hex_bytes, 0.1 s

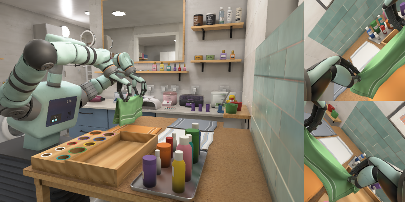R -120 114 889, 0 100 1, 95 0 -31, 0, tips 15 34 103, 18 48 106, 4 45 104. L -65 113 1057, 0 100 1, -95 0 30, 1, tips 14 -34 103, 18 -48 106, 2 -46 105. Base. Camera 307, 0 14 99, 100 0 0

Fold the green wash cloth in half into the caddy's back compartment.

7187F28067EC7F4814FE28008008008008008008008008008E27FC7FB800800800FFF800800800800800800800800800800800800
